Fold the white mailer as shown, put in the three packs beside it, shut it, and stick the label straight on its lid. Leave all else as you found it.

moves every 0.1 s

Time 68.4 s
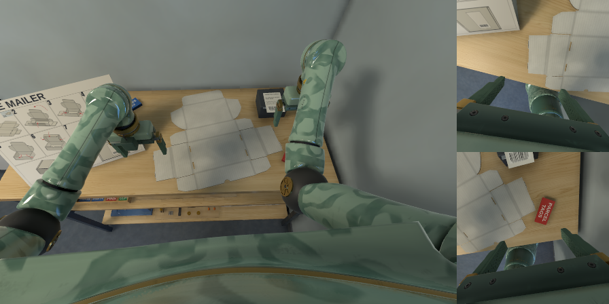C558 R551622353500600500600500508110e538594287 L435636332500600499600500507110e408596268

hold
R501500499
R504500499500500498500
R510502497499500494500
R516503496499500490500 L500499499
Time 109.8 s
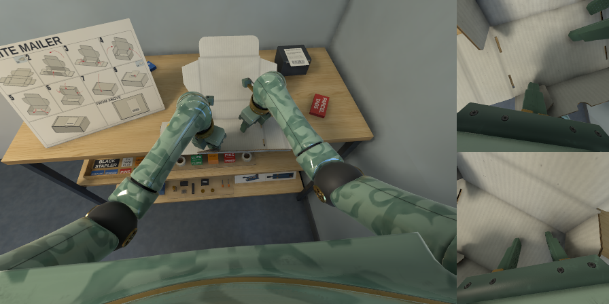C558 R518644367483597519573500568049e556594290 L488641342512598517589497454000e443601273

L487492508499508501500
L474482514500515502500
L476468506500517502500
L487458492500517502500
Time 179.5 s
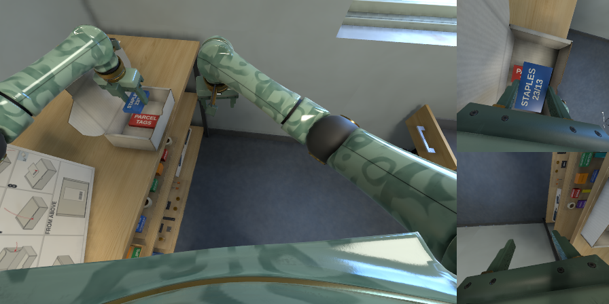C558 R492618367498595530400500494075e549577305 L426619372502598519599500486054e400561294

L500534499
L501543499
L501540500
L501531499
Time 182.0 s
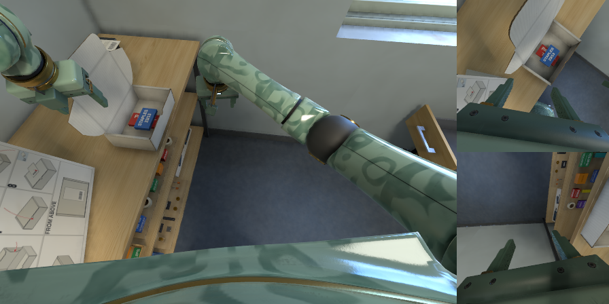C558 R492618367498595530400500494075e549577305 L414587335492595531597500526077e371546268

L461472465499487500500
L461472466499487500500
L461472466499488500500
L461472466499488500500
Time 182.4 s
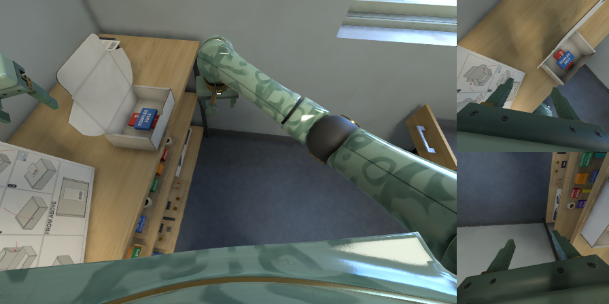C558 R492618367498595530400500494075e549577305 L398575321487595528591500542077e363538251

L460471465500487500500
L461472465500487500500
L461472465499488500500
L461473466499488500500
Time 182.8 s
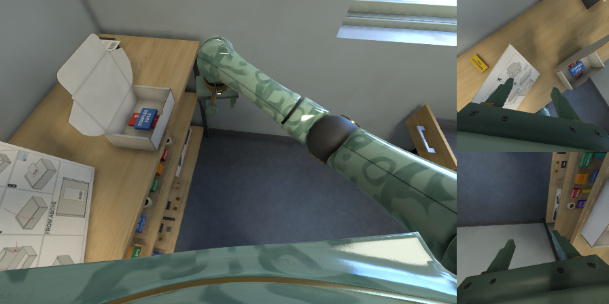C558 R492618367498595530400500494075e549577305 L382564307482595526582500558077e361532233

L459482467499487500500
L457493469500487500500
L454505471500488500500
L452513473500488500500
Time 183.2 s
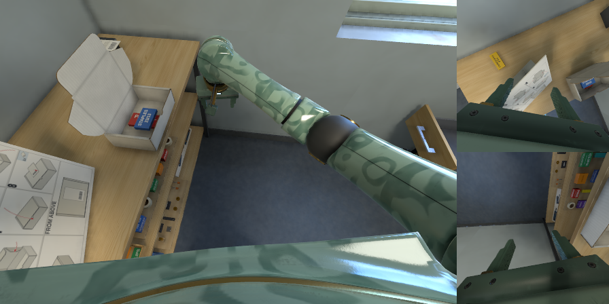C558 R492618367498595530400500494075e549577305 L364563295479595522570499571077e362528216

L451518474499488501500e508499469
L452519475499488501500e507503475
L452519475500488500500e507503478
L452518474500487500500e506503483
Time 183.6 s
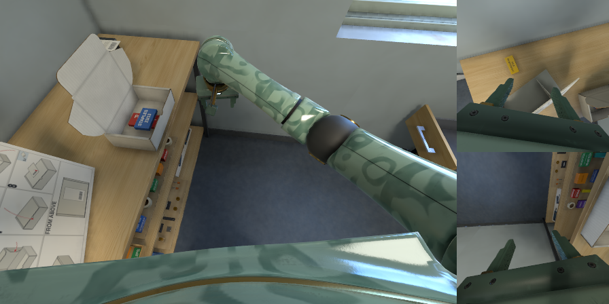C558 R492618367498595530400500494075e549577305 L344571285475595518557500582077e365529205

L452519474500487501500e505505486
L453519475500488501500
L453519475500488500500
L455520476500488500500
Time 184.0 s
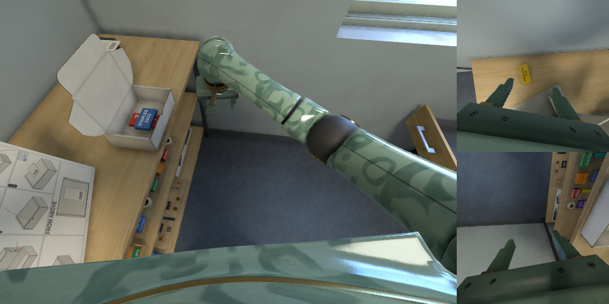C558 R492618367498595530400500494075e549577305 L324579275473595513541500591077e367530201

L467526482500489501500
L482533490500489501500e499506502
L495540497500489500500e498508504
L503543501500490500500
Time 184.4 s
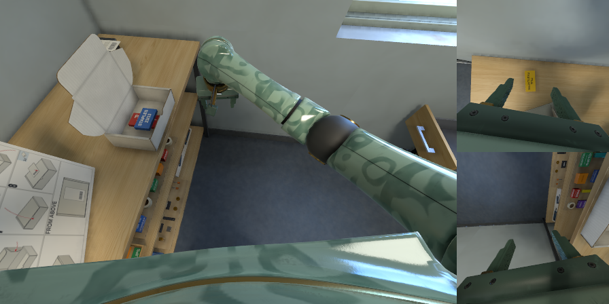C558 R492619367498595530400500494075e549577305 L317594271471595508526500596077e366532202

L506545503500491500500
L506546502500491500500
L505545502501490500500
L505545501501490500500
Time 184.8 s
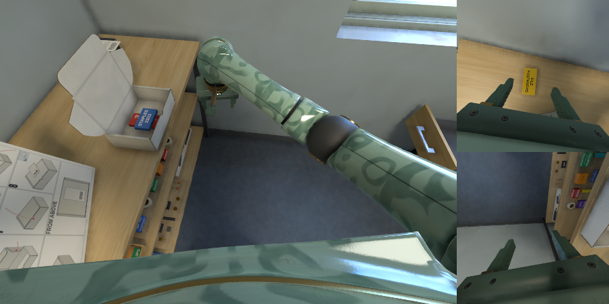C558 R492619367498595530400500494075e549577305 L319613271470595504512500599077e364533208

L506545502500490500500e494507520
L505541502500491500500
L504526501
hold
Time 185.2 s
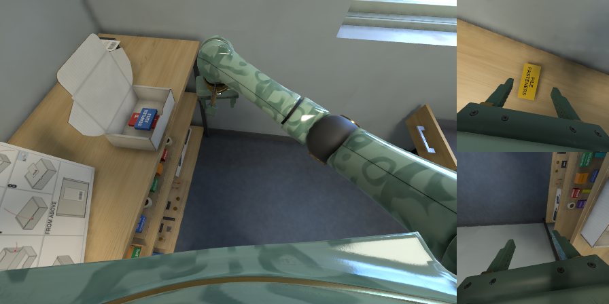C558 R493618367498595530400500494075e549577304 L321627271469595501503500600077e362535216

L501500499
hold
L500502500
L500516498
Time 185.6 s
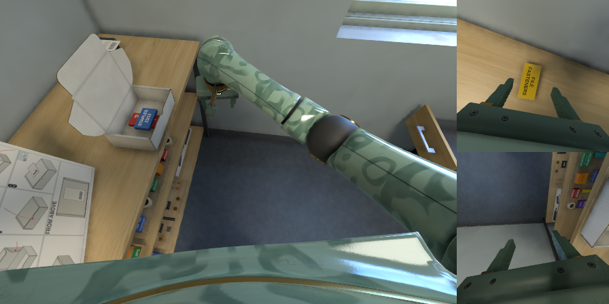C558 R492618367498595530400500494075e549577305 L321628272469595501503500600077e362535216

L500531496
L500533497
L500527498
L501521499
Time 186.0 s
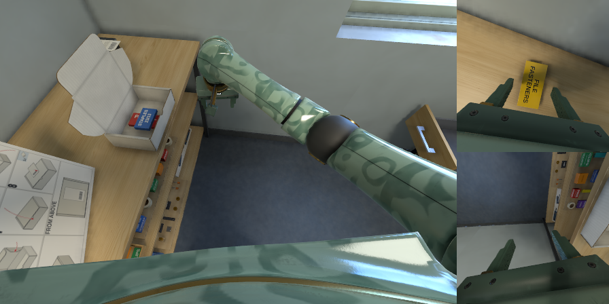C558 R492618367498595530400500494075e549577305 L320641270469595501503500600077e361537223

L501517499
L500510499
hold
hold
L501499500500500500475
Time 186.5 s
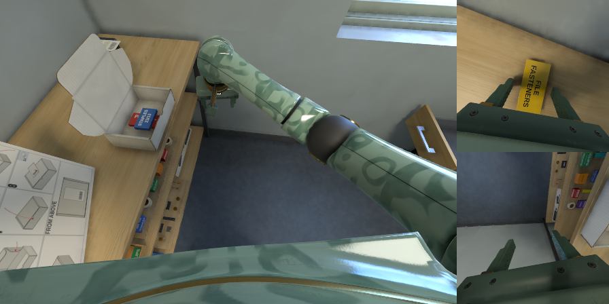C558 R492618367498595530400500494075e549577305 L320644270469595501503500600077e361538227

hold
hold
hold
hold
hold
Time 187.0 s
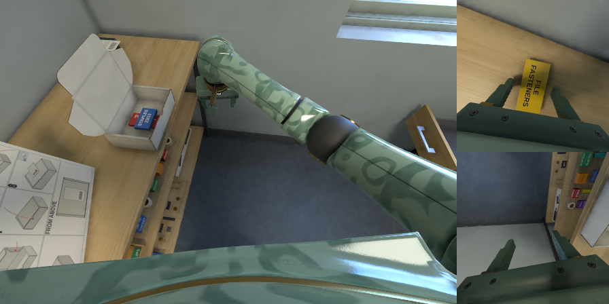C558 R492618367498595530400500494075e549577305 L320644270469595501503500600068e361538227

hold
hold
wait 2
L500499500500500500497
hold
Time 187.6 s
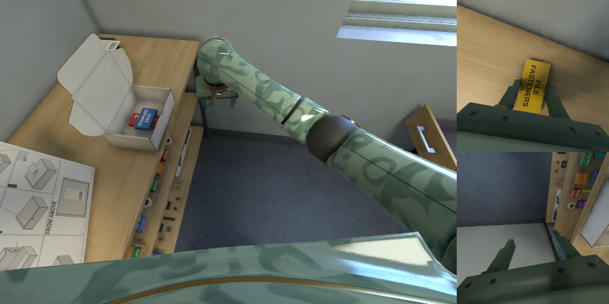C558 R492618367498595530400500494075e549577305 L320644270469595501503500600049e361538227

L500500499500500500497
L500500499500500500497
hold
hold
L500491500
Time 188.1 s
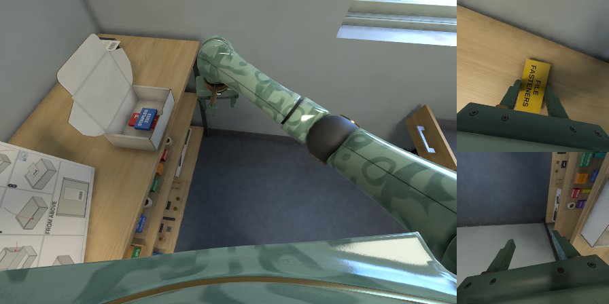C558 R492618367498595530400500494075e549577305 L320644270469595501503500600048e361538227

L500475500
L500461500
L501456499e504492469
L501466499e504497477
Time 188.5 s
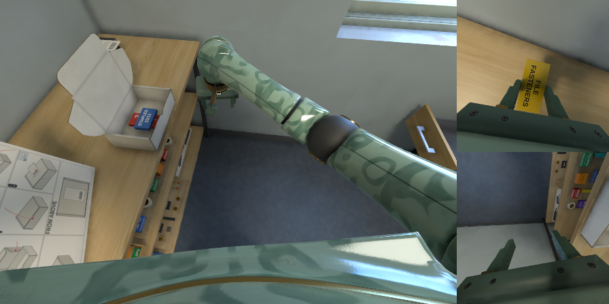C558 R492618367498595530400500494075e549577305 L320629270469595501503500600047e362535218

L500483500
hold
hold
hold
hold
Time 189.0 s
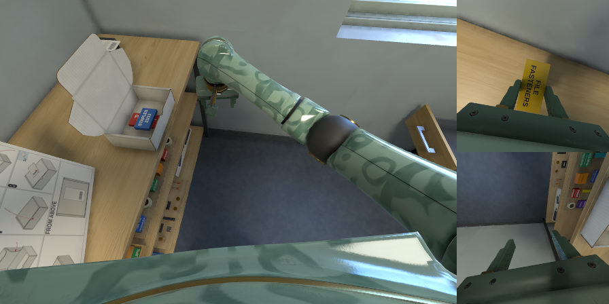C558 R492618367498595530400500494075e549577305 L320627270469595501503500600047e362535215

hold
L501499500
hold
L501499500
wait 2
L498477499500505501500
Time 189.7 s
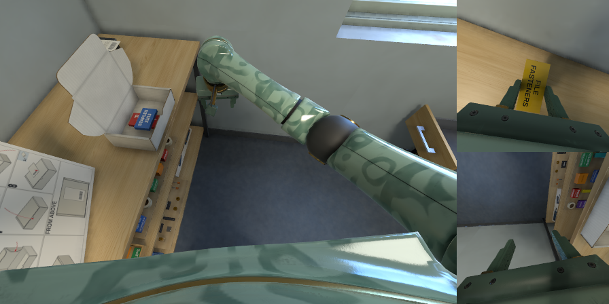C558 R492618367498595530400500494075e549577305 L321626270469595501504500600047e363535215

L496454499500509501500
L494442498500511500500
L494442498500512500500e507496479
L494442499500512500500e507499481
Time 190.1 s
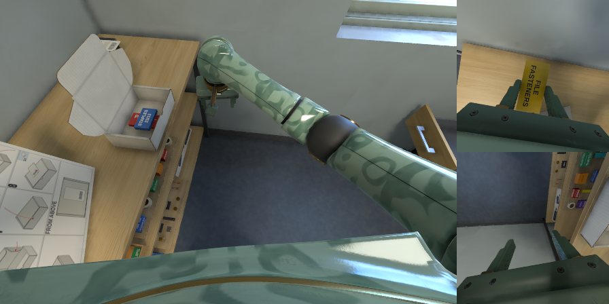C558 R492618367498595530400500494075e549577305 L318604271470595506520500598047e365533205

L495443500500512500500
L498445501500512500500
L504449503500512500500
L521461511500512500500
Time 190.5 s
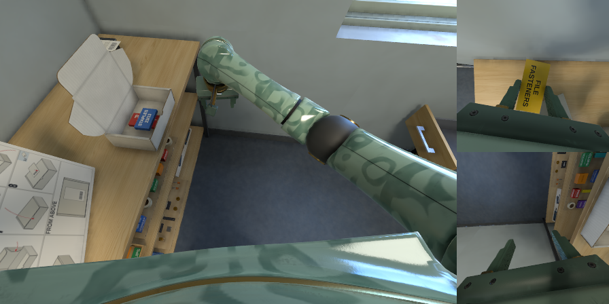C558 R492619367498595530400500494075e549577305 L319582272471595512536499593047e367531201

L537473520499512501500e500499500
L546479525499512501500
L549480526500512500500
L549481525500512499500
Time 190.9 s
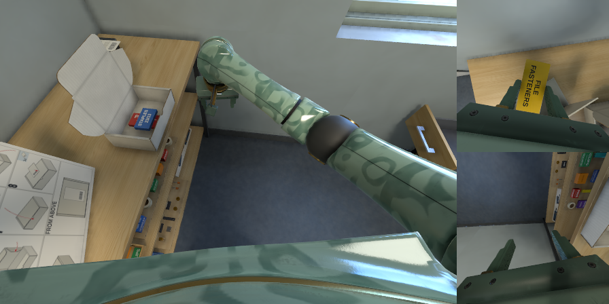C558 R492619367498595530400500494075e549577305 L337573282473595516552500586047e366530202

L550481525500512499500
L550480526500513500500e493500519
L550481526500513500500e492502524
L549480526500512499500e492500530
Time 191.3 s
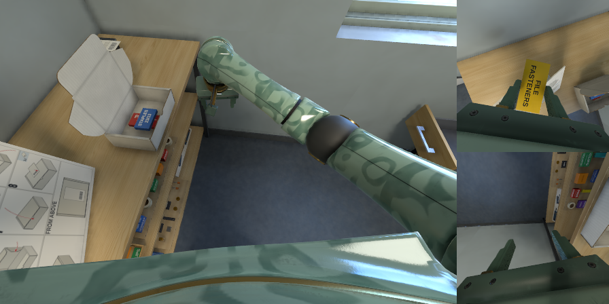C558 R492618367498595530400500494075e549577305 L358565292476595520566501575047e364529209

L549482526500512499500e492500534
L549487527500512500500e492504538
L546494528501512500500
L543507530500512499500
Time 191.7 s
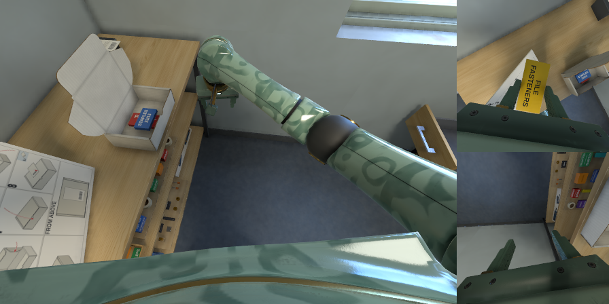C558 R492618367498595530400500494075e549577305 L377561303480595524578500563047e361530224

L541520532500512499500
L540527533500512500500
L539527533500513500500
L539526533501513500500
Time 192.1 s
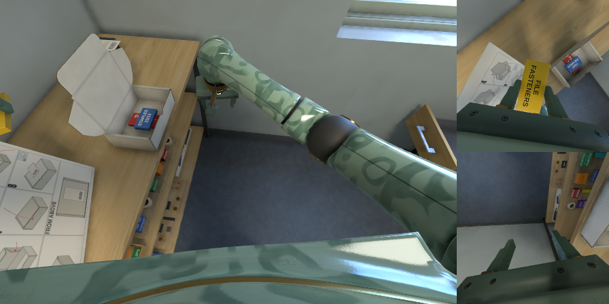C558 R492618367498595530400500494075e549577305 L393572317485595526588501548047e361534242

L539527533501512499500
L539527533501512500500e512515542
L539527533500512500500
L539526533501512500500
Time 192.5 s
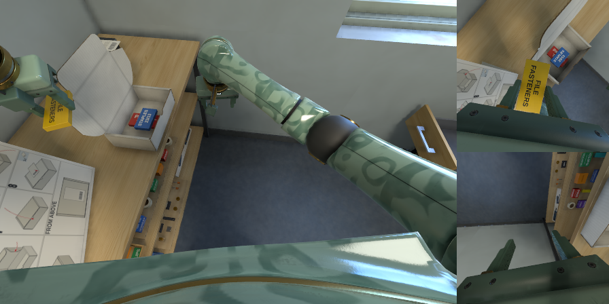C558 R492618367498595530400500494075e549577305 L410583330490595529595501532047e366541260

L539527532500512500500
L538527532501512500500
L537527533501512500500
L532527533501512500500
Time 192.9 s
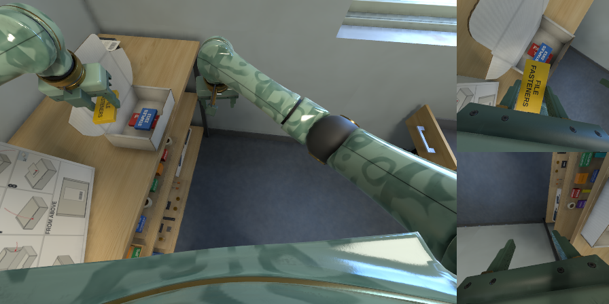C558 R492618367498595530400500494075e549577305 L425595344495595530599501515047e376550275

L525527533500512500500
L511528533500511500500
L499529534501510500500
L492529535501510500500
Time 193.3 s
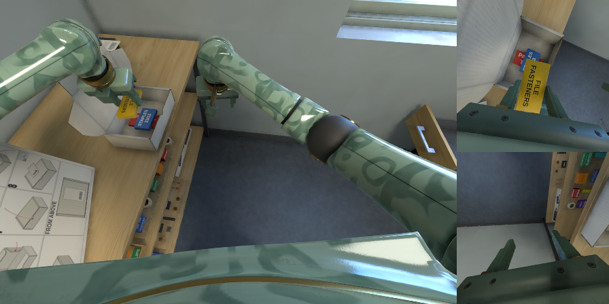C558 R492618367498595530400500494075e549577305 L430607358500595530600500500047e385558283

L491530535501510500500
L491529535501510500500
L491528532501509500500
L493517520
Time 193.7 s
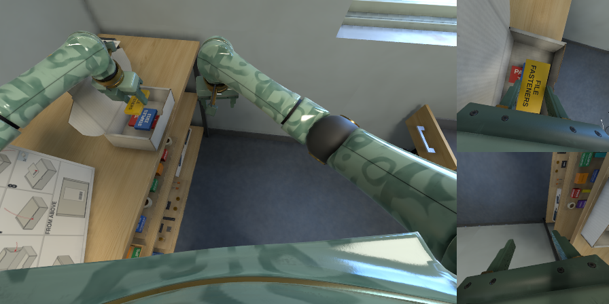C558 R492618367498595530400500494075e549577305 L427619371505595530599499487047e394563288

hold
hold
hold
hold
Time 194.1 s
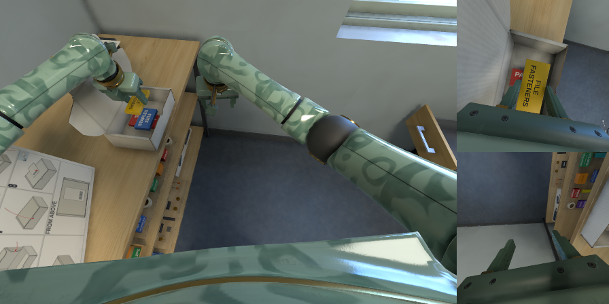C558 R492618367498595530400500494075e549577305 L426619372504595530599500487047e395564289

hold
L499499500
hold
L499499500500501500500
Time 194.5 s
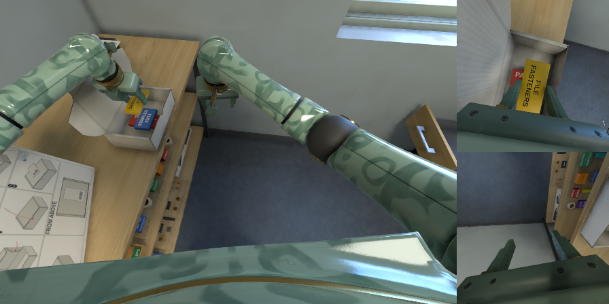C558 R492618367498595530400500494075e549577305 L426619372504595530599500486047e395564289

hold
L500499500
hold
L500511500
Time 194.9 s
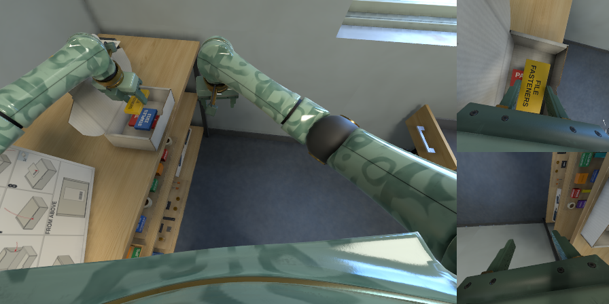C558 R492618367498595530400500494075e549577305 L426619372505595530599500486047e395564289

L500533500
L500545499
L500539499
L500525499501500500520
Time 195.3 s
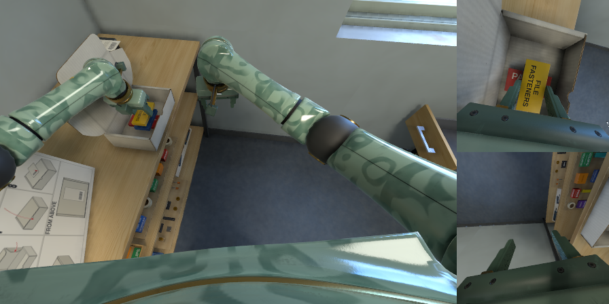C558 R492618367498595530400500494075e549577305 L426635372505595530599500486053e399570288

hold
L501502499
hold
hold
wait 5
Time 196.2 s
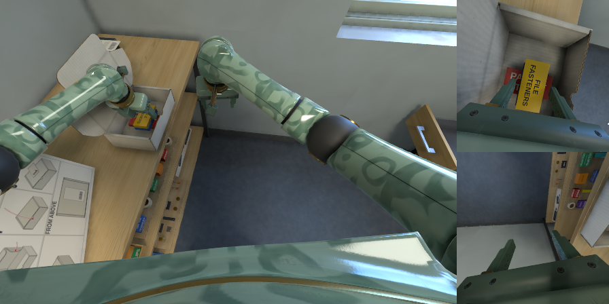C558 R492618367498595530400500494075e549577305 L426637372505595531599500486067e400571288

R513498491499507502500 L501478499
R525497482497515504500 L501458498
R533497477496519505500 L502451490
R532497478496519505500 L503457479
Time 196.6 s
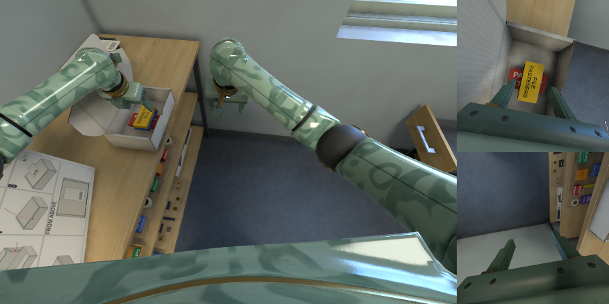C558 R500618361498596527401495510075e556582302 L426624370504595531599500486067e395567287

R531497478496519504500 L503461470
R531497478496519504500 L503463464
R532497477496519504500 L504465461
R533497478496519504500 L505465461
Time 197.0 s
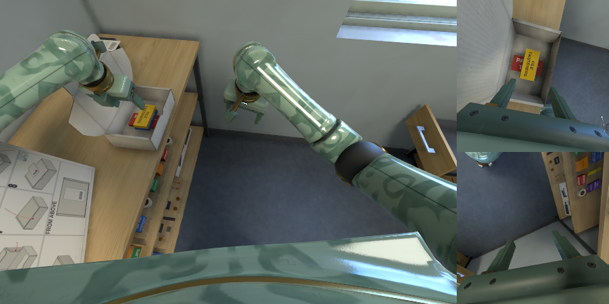C558 R513616352498597523407490536075e567588296 L428609357504595531599500486067e384561280

R532497478496519505500 L505465462
R531497478496519505500 L504468464
R531497478496519504500 L503479476
R531497478496519504500e540491493
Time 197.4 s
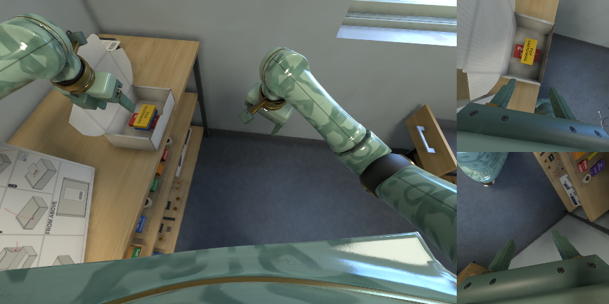C558 R525615343497598519422486560075e580590291 L429597344505595531599500486067e377555275

R531497478496519505500
R531497478496519505500 L500500500
R531496478495519505500
R529496479496517504500
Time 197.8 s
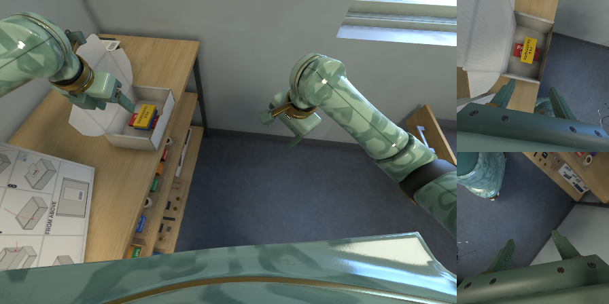C558 R538614334494599515442484580075e596586286 L429597343505595530599500486067e377554275

R519498486497511503500
hold
R501500499499501500500
hold
